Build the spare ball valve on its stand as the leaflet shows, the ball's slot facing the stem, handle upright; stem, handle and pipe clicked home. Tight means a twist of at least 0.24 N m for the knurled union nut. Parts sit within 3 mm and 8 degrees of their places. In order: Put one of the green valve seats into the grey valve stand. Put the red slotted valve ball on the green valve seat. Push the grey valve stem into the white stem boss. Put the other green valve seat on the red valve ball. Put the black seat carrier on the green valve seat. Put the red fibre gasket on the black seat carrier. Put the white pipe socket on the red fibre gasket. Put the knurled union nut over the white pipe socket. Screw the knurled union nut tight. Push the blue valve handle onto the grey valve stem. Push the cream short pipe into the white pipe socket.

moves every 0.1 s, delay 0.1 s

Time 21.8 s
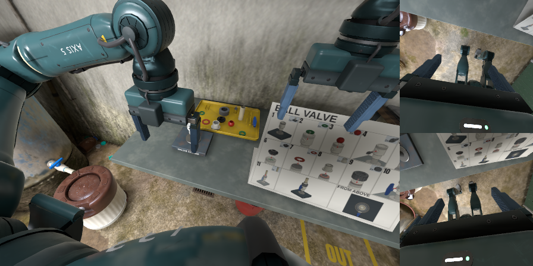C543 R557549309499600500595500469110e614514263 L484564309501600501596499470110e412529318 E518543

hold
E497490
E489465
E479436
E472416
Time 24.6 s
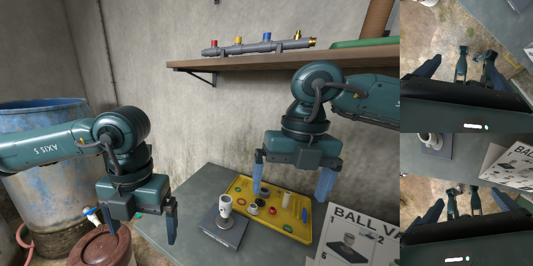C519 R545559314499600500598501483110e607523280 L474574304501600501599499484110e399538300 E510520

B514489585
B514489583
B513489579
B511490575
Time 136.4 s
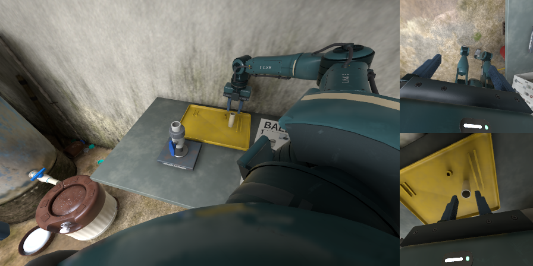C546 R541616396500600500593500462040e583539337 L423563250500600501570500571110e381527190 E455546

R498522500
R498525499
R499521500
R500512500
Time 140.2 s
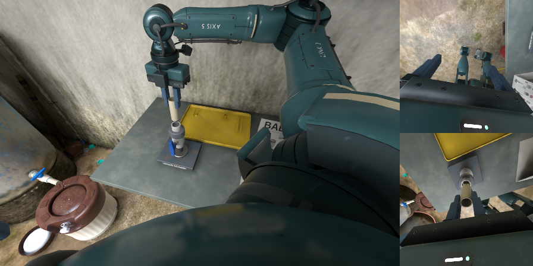C546 R479575350500600500593500462025e555522347 L423563250500600501570500571110e381527190 E455546

R500510501
R499519501499500500500
R500521501
R500516501e498503501
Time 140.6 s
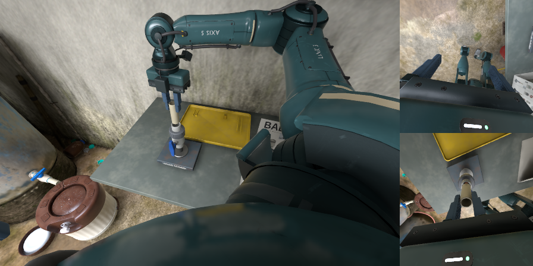C546 R479580351500600499593500462025e554524348 L423563250500600501570500571110e381527190 E455546

R500513500e500500500
R500513500
R500513500
R500512500
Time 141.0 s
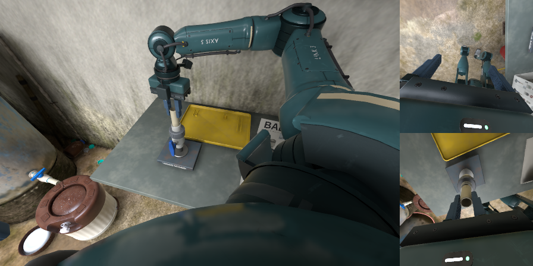C546 R479586351500600499593500462025e554524348 L423563250500600501570499571110e381526190 E455546

R500507500
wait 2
R500506500
R500508500
R500511500
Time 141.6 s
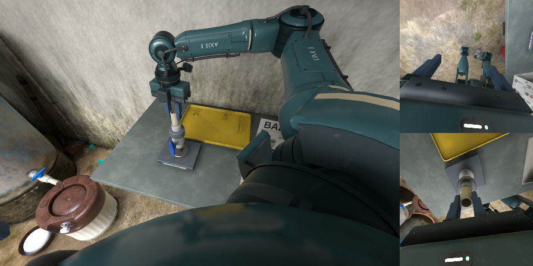C545 R479587351500600500592500462025e554525348 L423563251500600501570499571110e381527190 E455546

R500513500
R500514500
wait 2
R500507500
R500501500
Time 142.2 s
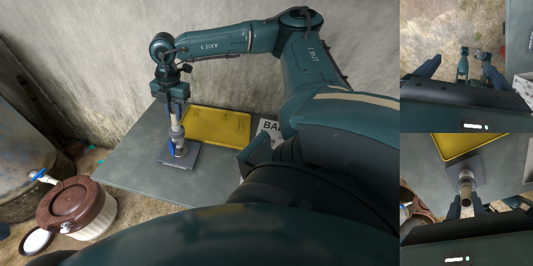C545 R479587351500600500593500462025e554525349 L423563251500600501570499571110e381527190 E455546

R500499500
R500497500
hold
hold
R500497500499500499515
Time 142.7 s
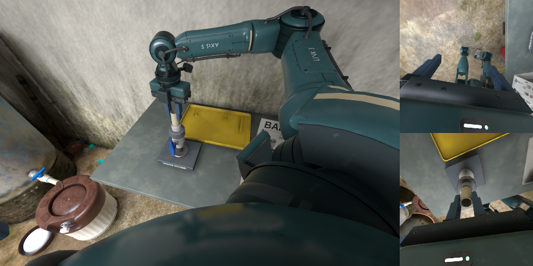C546 R479587350500600500593500462025e554525348 L423563250500600501570500571110e381526190 E455546

hold
hold
hold
R500501500500500500500
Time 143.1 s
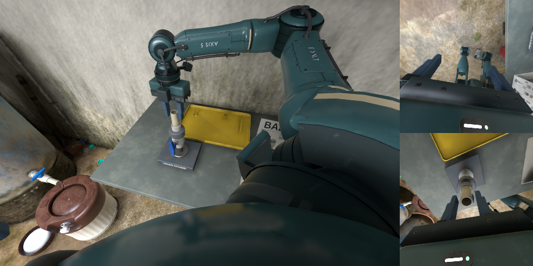C546 R479587350500600499593499462040e554525348 L423563250500600501570500571110e381526190 E455546

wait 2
R501485499500500500520
R501471499
R505467494
R512475487
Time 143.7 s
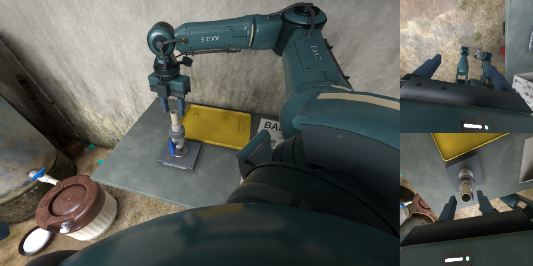C546 R479579350500600499593500462057e555523347 L423563250500600501570500571110e381526190 E455546

R521484475e520497494
R529492466e528501492
R534496460e531504490
R535497460
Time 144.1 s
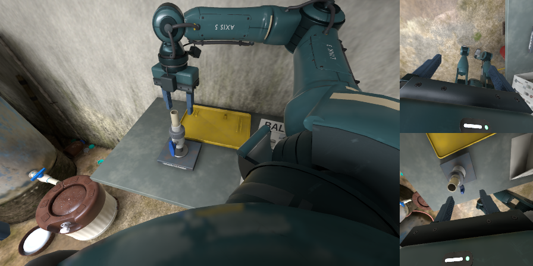C546 R489573339500600499593500462060e566523344 L423563250500600501570499571110e381527190 E455546

R529497466
R522498475
R512499486
hold
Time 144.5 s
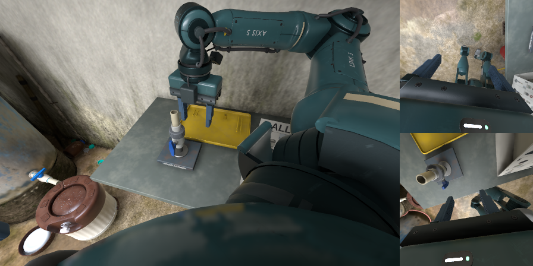C546 R500572326500600499593500462060e574526341 L423563250500600501570499571110e381527190 E455546

hold
hold
hold
hold
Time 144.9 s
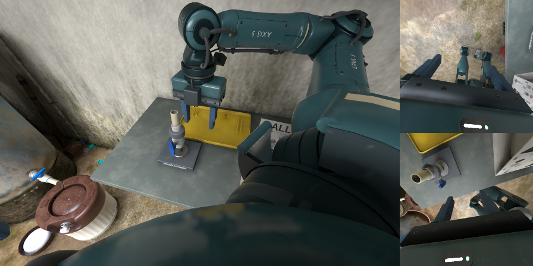C546 R500572326500600499593499462060e574526341 L423563250500600501570499571110e381526190 E455546

hold
hold
hold
hold
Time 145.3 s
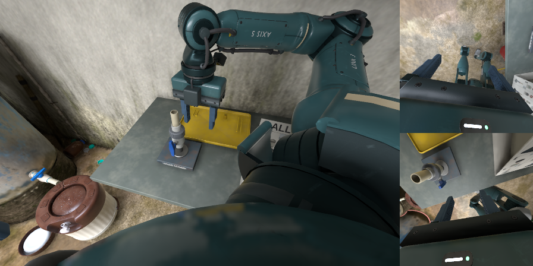C546 R500572326500600499593499462060e574526341 L423563250500600501570500571110e381526190 E455546

hold
hold
hold
hold
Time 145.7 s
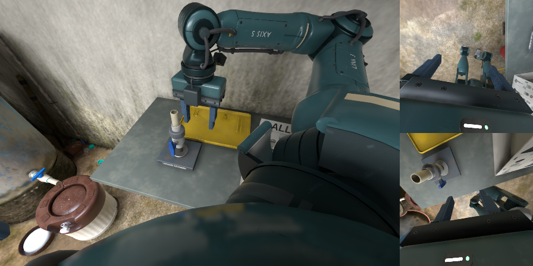C546 R500572326500600499593499462060e574526341 L423563250500600501570500571110e381526190 E455546

done
